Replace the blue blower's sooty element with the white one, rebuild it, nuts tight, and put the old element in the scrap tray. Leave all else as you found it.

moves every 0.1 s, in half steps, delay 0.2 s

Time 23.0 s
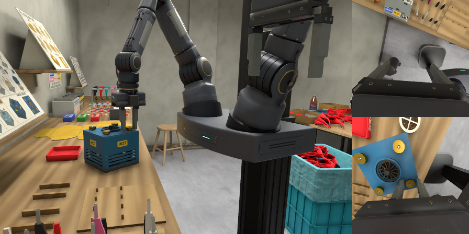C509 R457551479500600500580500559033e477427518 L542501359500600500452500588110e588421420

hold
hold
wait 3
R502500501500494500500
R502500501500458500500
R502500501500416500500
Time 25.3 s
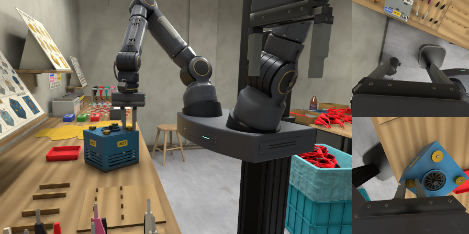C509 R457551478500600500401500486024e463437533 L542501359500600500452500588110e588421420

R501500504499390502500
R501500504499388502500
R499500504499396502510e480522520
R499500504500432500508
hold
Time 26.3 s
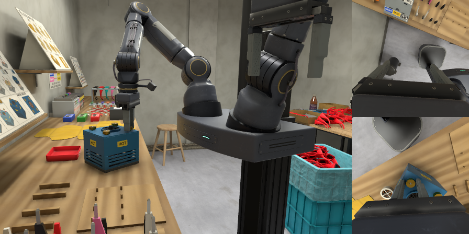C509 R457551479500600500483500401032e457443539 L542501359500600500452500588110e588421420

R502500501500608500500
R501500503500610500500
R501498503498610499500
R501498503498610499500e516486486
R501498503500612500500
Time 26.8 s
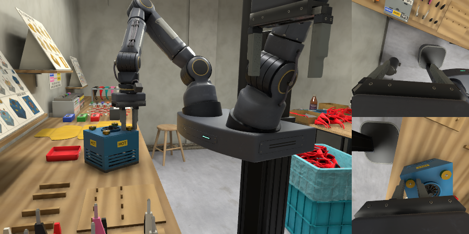C509 R457552479500600500414500449032e461438534 L542501359500600500452500588110e588421420

R502500501500610500500
R502498501500610500500
R502498501501610498500
R501498503501612498500
R501500503500610500500
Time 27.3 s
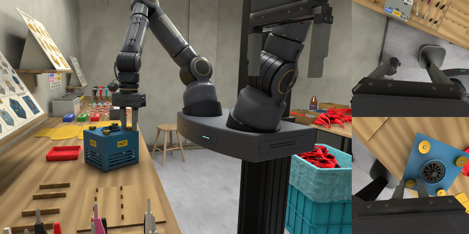C509 R457552479500600500409500542032e466434530 L542501359500600500452500588110e588421419

R501500503500610500500e517490483
R502498501500610500500
R500498500500612500500
R502498501500612500500
R501500503500612500500
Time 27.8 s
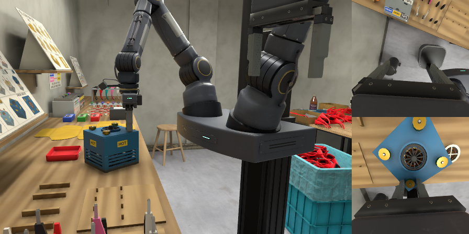C509 R457552479500600500485500599032e470431525 L542501359500600500452500588110e588421420

R501500503500610500500
R501500503500600500500
R502498501500566500500
R501498503500528500500
hold
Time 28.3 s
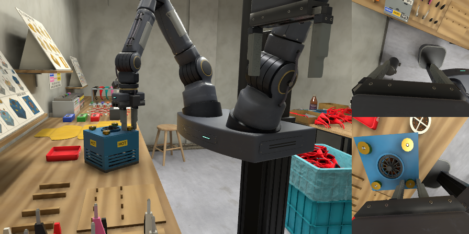C509 R457552479500600500573500569032e476428518 L542501359500600500452500588110e588421420

hold
R502498501500498500479
hold
hold
hold
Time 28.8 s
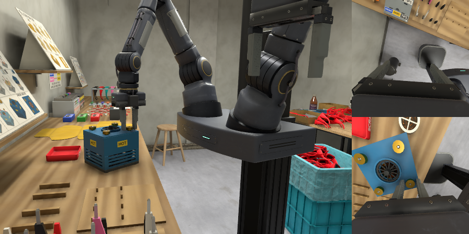C509 R457551479501600500581500559032e477427517 L542501359500600500452500588110e588421420

hold
hold
R501500503499494502500
R501500503499458502500e486504516
R501500503500416500500
R501500503500392500500
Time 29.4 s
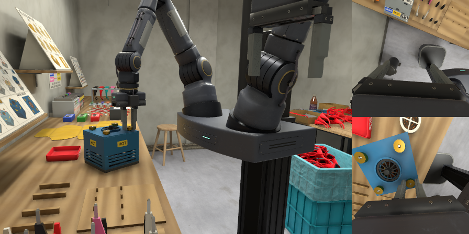C509 R457551479500600500578500562024e477427517 L542501359500600500452500588110e588421420

R501500503500388500500
R501500503500390500500
R501500503500388500500
R501500503500390500500
R501500503500390500500
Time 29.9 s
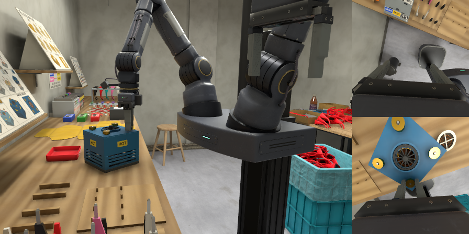C509 R457551479500600500496500600024e471430523 L542501359500600500452500588110e588421419

R501500503500390500500
R501500503500388500500
R501500503500388500500e478518526
R501500503500388500500
R501500503500388500500
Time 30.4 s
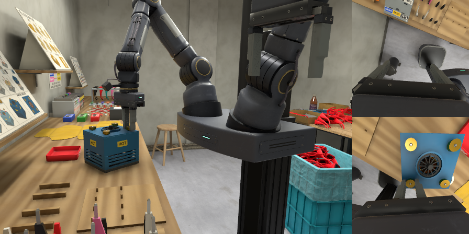C509 R457551479500600500415500553024e467433529 L542501359500600500452500588110e588421419

R501500503500388500500
R501500503500388500500
R501500503500388500500
R501500503500390500500
R501500503500390500500e479524522
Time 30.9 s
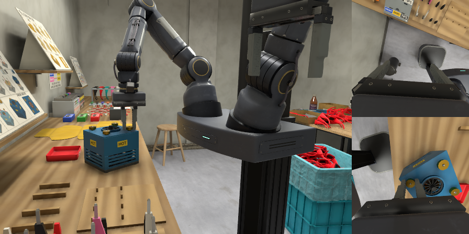C509 R457551479500600500409500458024e462437534 L542501359500600500452500588110e588421420

R501500503500390500500
R501500503500396500500
R501500503500432500500
hold
R501500503500496500500
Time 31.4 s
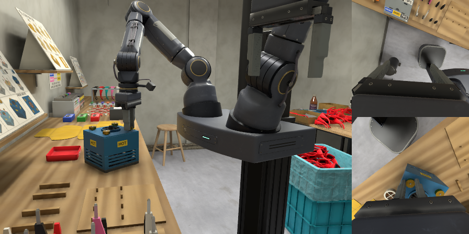C509 R457551479500600500480500402024e457442539 L542501359500600500452500588110e588421420

hold
R501500503500500500510
R501500503500500500508
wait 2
R501500503498506499500
R502500501500544500500
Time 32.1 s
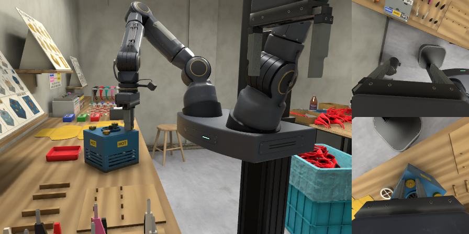C509 R457551479500600500485500401032e457443539 L542501359500600500452500588110e588421420

R502498501500584500500
R500498500500608500500
R502498501500608500500
R502498501500610500500e512484483
R502500501500610500500
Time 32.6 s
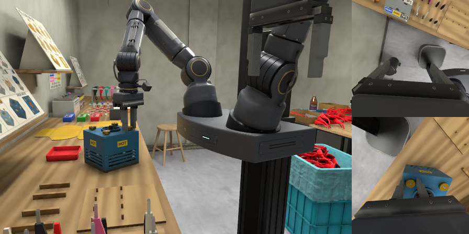C509 R457551479500600500448500414032e459440537 L542501359500600500452500588110e588421420

R501500503500610500500
R501498503500612500500
R501498503500612500500
R502500501500612500500
R502500501500610500500
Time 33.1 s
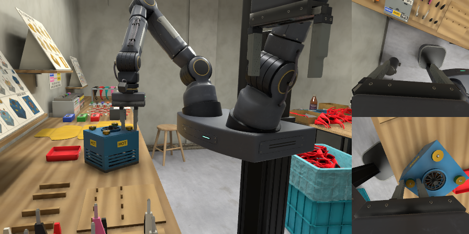C509 R457551479500600500400500505032e464436532 L542501359500600500452500588110e588421420

R501498503500612500500
R501498503500610500500e514490484
R501498503500612500500
R500500500498612499500
R500498500498610499500
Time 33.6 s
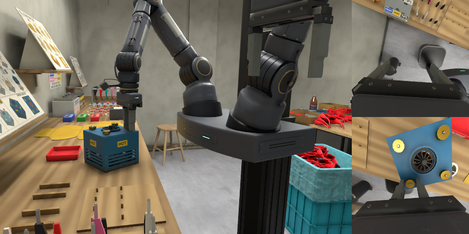C509 R457551479500600500448500586032e468432527 L542501359500600500452500588110e588421420

R501498503500608500500
R501498503500610500500
R502500501500610500500
R502500501500604500500
R502498501500568500500
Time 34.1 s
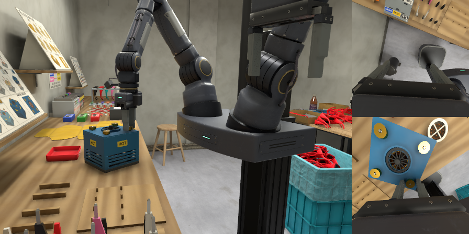C509 R457551479500600500543500590032e474429521 L542501359500600500452500588110e588421420

R501498503
R501498503500504500500
hold
R501500503500500500479
hold
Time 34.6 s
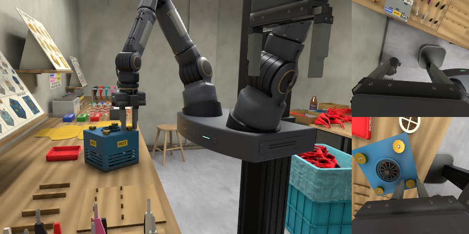C509 R457551479500600500581500559032e477427517 L542501359500600500452500588110e588421420

hold
hold
hold
hold
R502498501500476500500
R502498501500434500500
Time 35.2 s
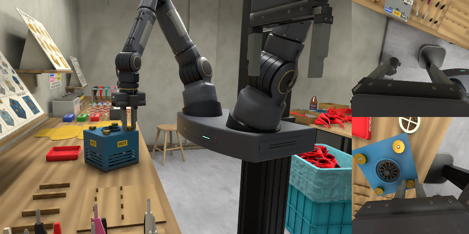C509 R457551479500600500581500559024e477427517 L542501359500600500452500588110e588421420

R502498501500402500500e476512530
R501498503500392500500
R501498503500388500500
R501498503500390500500
R501498503500390500500
